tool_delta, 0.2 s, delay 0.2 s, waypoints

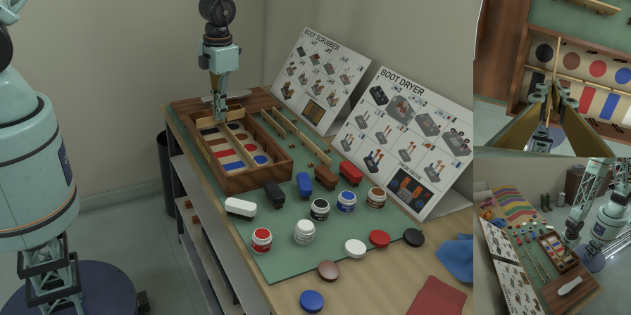R -56 620 1178, 0 100 0, 51 0 -86, 3. Base. Camera 1525, 0 56 83, 100 0 0

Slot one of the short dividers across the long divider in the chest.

R501499523500500514497 B500500500
